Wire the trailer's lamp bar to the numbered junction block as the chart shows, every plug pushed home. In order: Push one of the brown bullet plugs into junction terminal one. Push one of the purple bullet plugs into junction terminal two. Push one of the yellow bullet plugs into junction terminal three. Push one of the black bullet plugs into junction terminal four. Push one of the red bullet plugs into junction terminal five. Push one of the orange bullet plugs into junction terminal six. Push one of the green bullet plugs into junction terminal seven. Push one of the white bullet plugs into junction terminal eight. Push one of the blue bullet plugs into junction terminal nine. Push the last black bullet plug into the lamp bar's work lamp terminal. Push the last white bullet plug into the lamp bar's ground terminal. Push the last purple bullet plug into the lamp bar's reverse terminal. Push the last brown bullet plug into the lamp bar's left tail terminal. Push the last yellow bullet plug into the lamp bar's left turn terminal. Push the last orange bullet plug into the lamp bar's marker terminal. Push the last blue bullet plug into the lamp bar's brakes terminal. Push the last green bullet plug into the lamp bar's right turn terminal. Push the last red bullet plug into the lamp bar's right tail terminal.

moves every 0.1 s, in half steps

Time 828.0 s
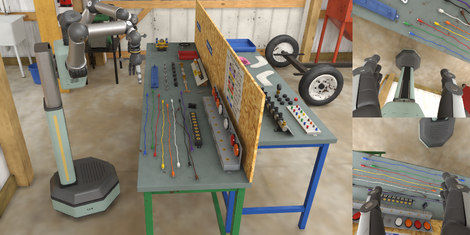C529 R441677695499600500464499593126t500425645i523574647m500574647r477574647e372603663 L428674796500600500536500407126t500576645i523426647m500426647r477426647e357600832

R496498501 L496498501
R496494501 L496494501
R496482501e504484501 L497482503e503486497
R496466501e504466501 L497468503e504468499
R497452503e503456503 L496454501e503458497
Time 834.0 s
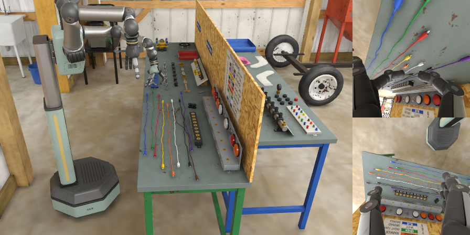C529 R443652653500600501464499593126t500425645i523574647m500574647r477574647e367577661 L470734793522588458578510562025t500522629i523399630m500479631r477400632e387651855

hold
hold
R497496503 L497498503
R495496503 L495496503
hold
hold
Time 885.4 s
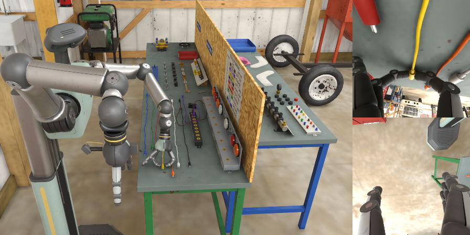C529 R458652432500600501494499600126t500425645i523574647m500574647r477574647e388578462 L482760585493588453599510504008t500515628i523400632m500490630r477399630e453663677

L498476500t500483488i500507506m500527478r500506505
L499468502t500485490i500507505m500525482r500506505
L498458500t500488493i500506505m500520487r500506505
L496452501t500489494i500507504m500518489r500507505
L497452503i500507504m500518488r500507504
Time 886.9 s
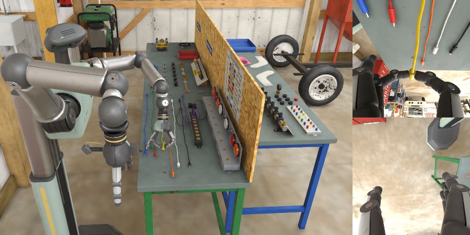C529 R458652432500600501494499600126t500425645i523574647m500574647r477574647e388578462 L484733594503589455600495498008t500515629i523421644m500490631r477421645e447646690

L503434557496510464500
L506442558495506462500t500488492i500501501m500520486
L508452560494502465500t500489493m500518488
L512458569496500464500t500488492m500520486
L515464581501496463500
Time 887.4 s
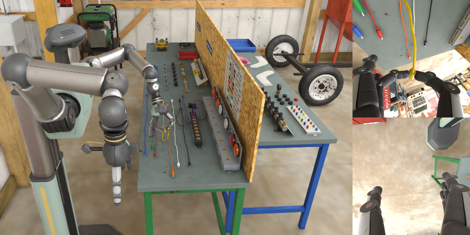C529 R458652432500600501494499600126t500425645i523574647m500574647r477574647e388578462 L487718610530581450592462494008t500515629i523422645m500490631r477423645e425643708

L517470590506492464500t500489493m500518488
L518476594510490465500e411506540
L521482598517490467500e418502528
L523486599521490468500t500488492m500520486
L524490593524490472500t500488493m500520487
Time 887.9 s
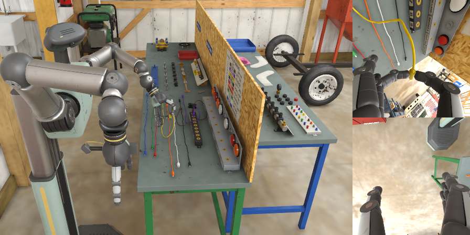C529 R458652432500600501494499600126t500425645i523574647m500574647r477574647e388578462 L493712637559572464576435493008t500515629i523422645m500490631r477423645e401645718

L524494591527490475500m500520486
L523498589530492479500
L524498585530492481500t500486491m500523483
L524498585533492482500t500489493i500501500m500519487r500501500
L524498583536492485500t500487492m500522485
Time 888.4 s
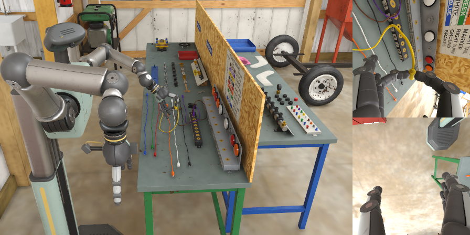C529 R458652432500600501494499600126t500425645i523574647m500574647r477574647e388578462 L501711661574566488563425478008t500515629i523422646m500490631r477423645e391647720

L523498581536494487500t500485489m500525481
L524500576537494489500t500485490
L526500574537494493500
L528500574538492495500t500487492i500501500m500521486r500501500
L529500569536492496500t500489493m500518488
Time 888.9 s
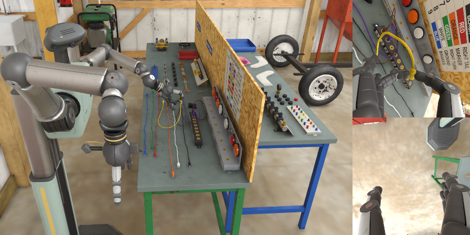C529 R458652432500600501494499600126t500425645i523574647m500574647r477574647e388578462 L508711683579559514559432456007t500515629i523423646m500490631r477424646e391648720

L531500569536494498500t500487491i500499500m500522484r500499500e528494496
L536498565539494501500t500489493i500499500m500518488r500499500e539496493
L542496556540496503500r500499500e549498490
L548504536537498508500t500488492m500520486e564500485
L554502518535500510500e579494477
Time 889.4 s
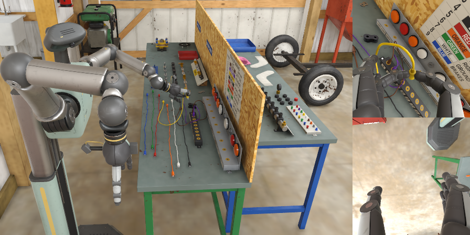C529 R458652432500600501494499600126t500425645i523574647m500574647r477574647e388578462 L519711700577552537562452437008t500515629i523423646m500490631r477423645e402647718

L548516501534502515500t500487491m500522484
L540528495535504516500t500484490m500525481
L527544494533504519500t500487492i500501500m500521485r500501500
L516554496531504519500t500489493m500518488
L506568499531506517500r500499500
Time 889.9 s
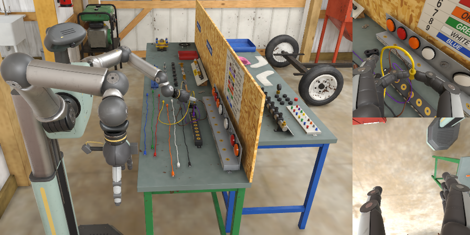C529 R458652432500600501494499600126t500425645i523574647m500574647r477574647e388578462 L529721699571550550564485424007t500515629i523424646m500490631r477424646e422648710

L500574500527506512500i500499500r500499500
L498572499520504506500
L498556499509502502500
L496530501
hold
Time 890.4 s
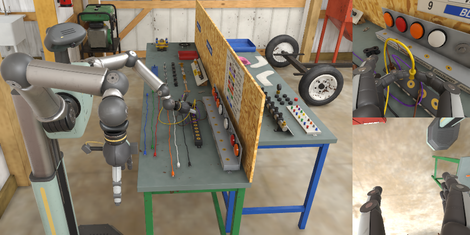C529 R458652432500600501494499600126t500425645i523574647m500574647r477574647e388578462 L530737699570546555562501421008t500515629i523423646m500490631r477423645e430653704

hold
L498498500
hold
hold
hold
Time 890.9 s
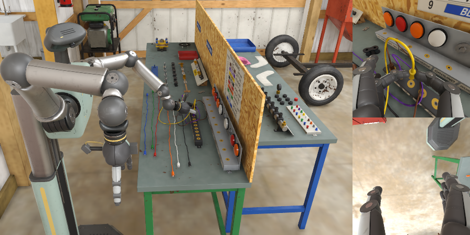C529 R458652432500600501494499600126t500425645i523574647m500574647r477574647e388578462 L530737699570546555562501421008t500515629i523423646m500490631r477423645e431653704

hold
hold
hold
L498522499
L500546498
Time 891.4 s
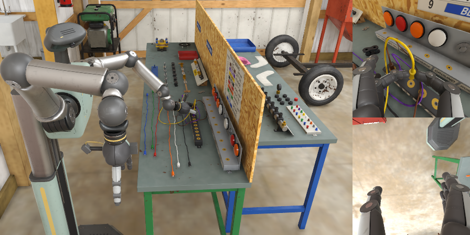C529 R458652432500600501494499600126t500425645i523574647m500574647r477574647e388578462 L530739699570546555562501421008t500515629i523423646m500490631r477423645e431654704

L500544498
L500528498
L496520499
L496514501
L496510501t500488492m500520486
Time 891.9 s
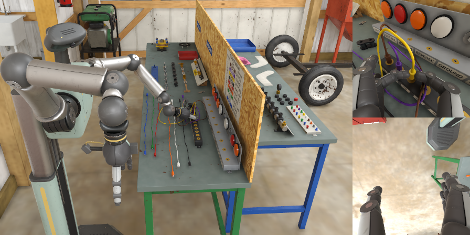C529 R458652432500600501494499600126t500425645i523574647m500574647r477574647e388578462 L530747699570546555562500421008t500515629i523423646m500490631r477423645e434657701

L496510501t500486491m500523483r500499500
L498512500t500483489m500526479
L499512502t500481487m500529476
Lt500478484m500533471
Lt500477482m500535467
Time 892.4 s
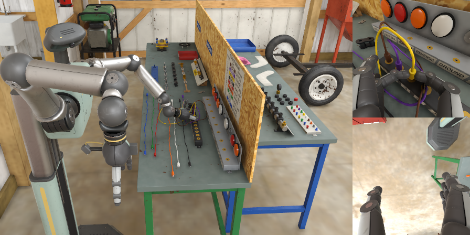C529 R458652432500600501494499600126t500425645i523574647m500574647r477574647e388578462 L530748699570546555562500421007t500515629i523423646m500490631r477422645e435657700

Lt500476482
hold
hold
hold
hold
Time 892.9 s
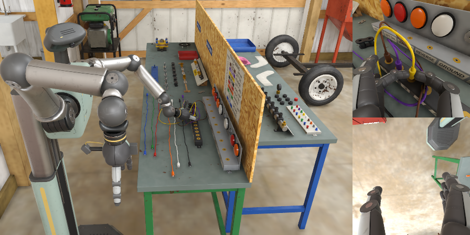C529 R458652432500600501494499600126t500425645i523574647m500574647r477574647e388578462 L530748699570546555562500421007t500514629i523423646m500490631r477422645e435657700

hold
Li500499499m500535468r500499499
L498502500t500484489i500491495m500525480r500491495
Lt500497497i500481489m500506494r500486492
L498500500t500505500i500481489m500494499r500479486
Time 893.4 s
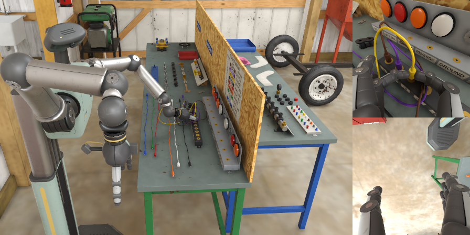C529 R458652432500600501494499600126t500425645i523574647m500574647r477574647e388578462 L530748699570546555562501421007t500515629i523415641m500490631r477415642e435657700

Lt500505500i500487491m500492499r500483488
L496496501t500506500i500490492m500491500r500489491
L496488501t500503500i500496496m500495500
L498482500t500501500i500494494m500499500
L499478502498500500500i500497497r500496496
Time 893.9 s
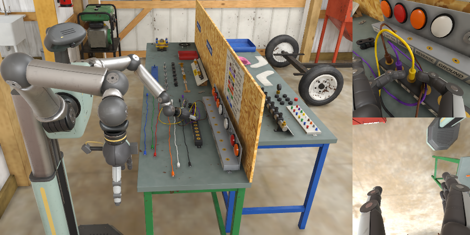C529 R458652432500600501494499600126t500425645i523574647m500574647r477574647e388578462 L530746699570546555562501421021t500520629i523400631m500481630r477401632e434657701

L499480502r500496496
L498488500r500496496
Lr500496496
Lr500496496
Lr500496496
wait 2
Lr500496496
hold
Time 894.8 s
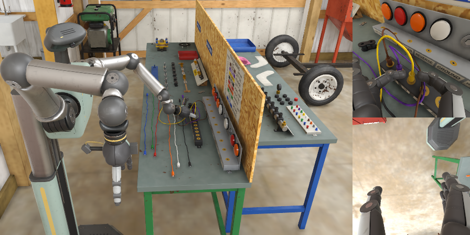C529 R458652432500600501494499600126t500425645i523574647m500574647r477574647e388578462 L530744699569547554562500421020t500520629i523397629m500482630r477402633e433655702

L498500499
Lr500496496
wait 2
L499498502t500497500m500503500
L501498504t500495500m500504500
L501500506m500504500
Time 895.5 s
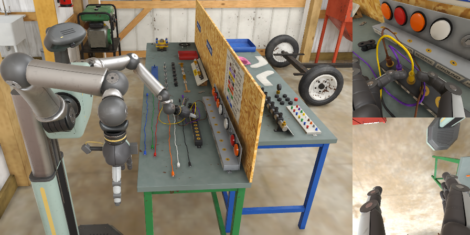C529 R458652432500600501494499600126t500425645i523574647m500574647r477574647e388578462 L530744699569547555562500421016t500518629i523397629m500484630r477402633e433656702

L501500504t500496500m500504500
Lt500497500m500504500
Lt500500499i500501501m500503499r500496496
L499500502t500495497i500504504m500510495r500498498
L499502502t500490494i500506505m500516490r500501501
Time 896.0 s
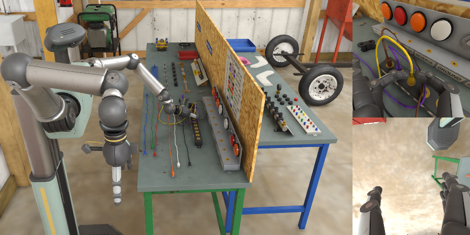C529 R458652432500600501494499600126t500425645i523574647m500574647r477574647e388578462 L531744700569547555562500421008t500515629i523398630m500489630r477402634e433656702

L496502499t500490494i500506505m500515491r500504503
Lt500489494i500506505m500515491r500505504
L493502497t500490494i500506505m500514492r500505504
Lt500491495i500507505m500512494r500505504
L494506499t500492495i500506504m500511494
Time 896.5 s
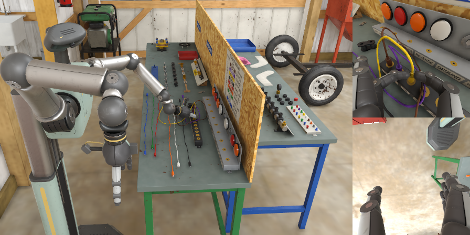C529 R458652432500600501494499600126t500425645i523574647m500574647r477574647e388578462 L530744699570547555562500421007t500514629i523407637m500489630r477409638e433656702

L494508501t500493496m500509496
L494514501t500494496i500505503m500508496
L495518503t500495497i500505503m500507497
L495522503t500496498i500505503m500506497
L494524501m500507497
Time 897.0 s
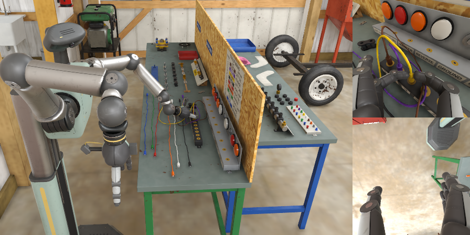C529 R458652431500600501494499600126t500425645i523574647m500574647r477574647e388578462 L530745699570546555562500422007t500513628i523415642m500489630r477413641e434656701

L497522503t500496498i500502501m500508496
Lt500494497m500511495
L500514500t500492496i500501501m500514494
L500510498t500490495i500502501m500516492
Li500501500
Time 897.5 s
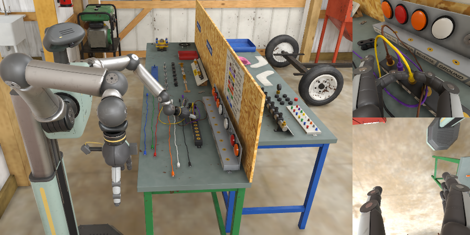C529 R458652432500600501494499600126t500425645i523574647m500574647r477574647e388578462 L530746700569547555562500421007t500513628i523417643m500488629r477413641e434657701

L498510500i500499499
Lt500491495i500501500
hold
Lt500493497m500512495r500499499
L498508499t500498499i500499500m500504499
L498504499t500501500i500498499m500501500r500499500
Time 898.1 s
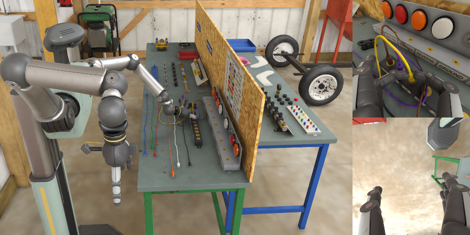C529 R458652432500600501494499600126t500425645i523574647m500574647r477574647e388578462 L530746700569547555562500421007t500513628i523419644m500488629r477415642e434656701

L498502500m500499500r500498499
L498500500t500501500
Lt500501500m500499500
Lt500503500m500498500
Lt500508501i500493496m500493501r500495497
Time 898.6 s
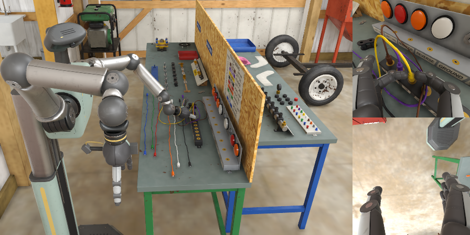C529 R458652432500600501494499600126t500425645i523574647m500574647r477574647e388578462 L530746700569547554562500421012t500515628i523417643m500486629r477412641e433656702

Lt500509501i500487492m500492501r500493495
Lt500506500i500487491m500494501r500489491
Lt500502500i500488491m500498501r500491493
Li500492493
L498502500496500493500i500494495
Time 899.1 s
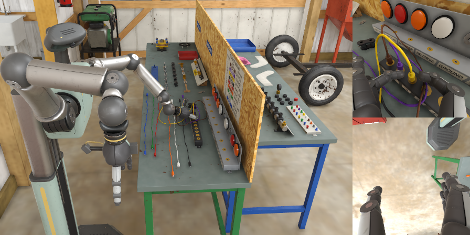C529 R458652432500600501494499600126t500425645i523574647m500574647r477574647e388578462 L530746699569547554562500421026t500522628i523401632m500479631r477405636e433656702

L498504500493500487500
L496506499492500485500r500496497
L496506499492500485500i500499499e493510504
Lr500496497
Lr500496496
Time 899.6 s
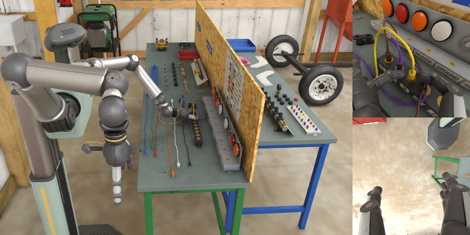C529 R458652432500600501494499600126t500425645i523574647m500574647r477574647e388578462 L529748699574543552561489422025t500522629i523398629m500479631r477401632e432657702

L498498500
Lr500496497
Lt500499500m500502500r500496497
Lt500495500m500505500
Lm500505500
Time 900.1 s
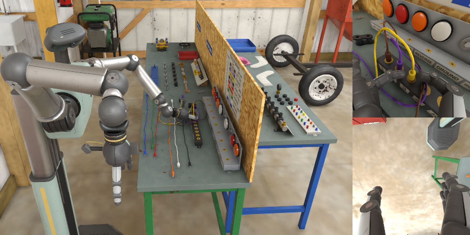C529 R458652432500600501494499600126t500425645i523574647m500574647r477574647e388578462 L530747699574542552561489422023t500521629i523398629m500481631r477398630e432657702

Lm500505500e498506500
Lt500497500m500505500
Lt500497500m500505500
Lt500497500m500505500
Lt500496500m500505500
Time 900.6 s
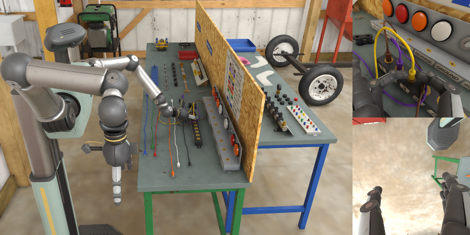C529 R458652432500600501494499600126t500425645i523574647m500574647r477574647e388578462 L529747699574542552561489422011t500516629i523398629m500488631r477399631e432658702

Lt500497498i500501501m500507496r500499499
Lt500488491i500503503m500520485r500501501
Lt500481485i500505505m500530473r500504504
Lt500479483i500506505m500532470r500507506
Lt500477483i500506505m500533470r500508506
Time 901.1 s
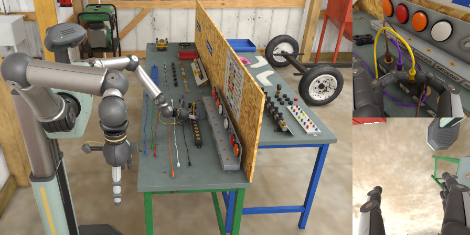C529 R458652432500600501494499600126t500425645i523574647m500574647r477574647e388578462 L530748699574542552561489422008t500515628i523402633m500489630r477403634e432658702

Li500506505m500534469
Li500507505r500506504e493508504
Li500507505r500506504
Lr500506504
Li500504503r500505503
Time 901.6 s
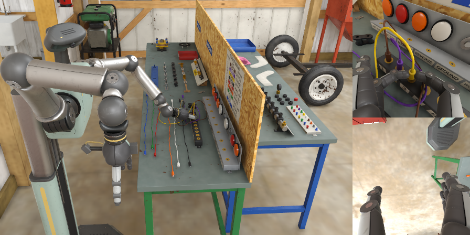C529 R458652432500600501494499600126t500425645i523574647m500574647r477574647e388578462 L529747699574543552561489422007t500514629i523411640m500489631r477412641e431659703

hold
Lt500476481i500501501m500535467
L498498500i500499499r500502501
L498494500
L498490500
